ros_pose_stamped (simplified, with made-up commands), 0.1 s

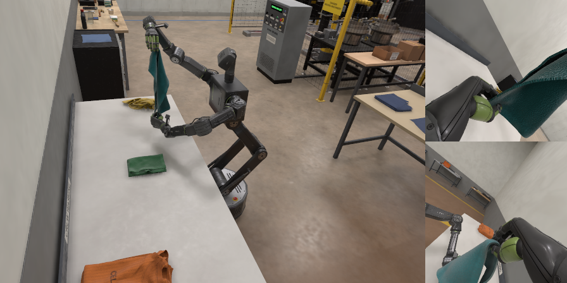R 487 -86 1423, 3 51 -86, 7 86 51, 0, tips 16 43 122, 21 58 125, 4 58 124, -12 54 122, -28 56 109. L 492 -60 993, -34 -94 0, -94 34 0, 1, tips 15 -41 123, 21 -57 125, 4 -57 124, -12 -52 122, -27 -55 109. Base. Camera 802 1637 2001, -32 -75 -58, -94 34 8
right_pose: {position: {x: 0.4874, y: -0.0860, z: 1.4227}, orientation: {x: 0.037, y: 0.964, z: 0.264, w: 0.006}}
right_gripper: {position: 0.0000}
right_thumb: {thumb_x: 0.0159, thumb_y: 0.0434, thumb_z: 0.1219}
right_index: {index_x: 0.0212, index_y: 0.0581, index_z: 0.1253}
right_middle: {middle_x: 0.0038, middle_y: 0.0580, middle_z: 0.1245}
right_ring: {ring_x: -0.0124, ring_y: 0.0538, ring_z: 0.1217}
right_little: {little_x: -0.0277, little_y: 0.0558, little_z: 0.1090}
left_pose: {position: {x: 0.4918, y: -0.0603, z: 0.9932}, orientation: {x: 0.406, y: -0.579, z: 0.404, w: 0.580}}
left_gripper: {position: 0.0007}
left_thumb: {thumb_x: 0.0155, thumb_y: -0.0414, thumb_z: 0.1227}
left_index: {index_x: 0.0211, index_y: -0.0573, index_z: 0.1248}
left_middle: {middle_x: 0.0037, middle_y: -0.0569, middle_z: 0.1245}
left_ring: {ring_x: -0.0124, ring_y: -0.0525, ring_z: 0.1219}
left_little: {little_x: -0.0272, little_y: -0.0549, little_z: 0.1087}
base: {forward: 0.0000, left: 0.0000, turn_left: 0.000}

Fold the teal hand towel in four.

right_pose: {position: {x: 0.4871, y: -0.0859, z: 1.4231}, orientation: {x: 0.037, y: 0.964, z: 0.263, w: 0.006}}
right_thumb: {thumb_x: 0.0167, thumb_y: 0.0530, thumb_z: 0.1180}
right_index: {index_x: 0.0206, index_y: 0.0498, index_z: 0.1223}
right_middle: {middle_x: 0.0041, middle_y: 0.0561, middle_z: 0.1231}
right_ring: {ring_x: -0.0124, ring_y: 0.0537, ring_z: 0.1217}
right_little: {little_x: -0.0276, little_y: 0.0558, little_z: 0.1090}
left_pose: {position: {x: 0.4919, y: -0.0601, z: 0.9935}, orientation: {x: 0.406, y: -0.580, z: 0.403, w: 0.580}}
left_gripper: {position: 0.0001}
left_thumb: {thumb_x: 0.0174, thumb_y: -0.0587, thumb_z: 0.1149}
left_index: {index_x: 0.0201, index_y: -0.0467, index_z: 0.1207}
left_middle: {middle_x: 0.0041, middle_y: -0.0522, middle_z: 0.1225}
left_ring: {ring_x: -0.0124, ring_y: -0.0529, ring_z: 0.1220}
left_little: {little_x: -0.0271, little_y: -0.0549, little_z: 0.1087}
base: {forward: 0.0001, left: -0.0002, turn_left: 0.000}
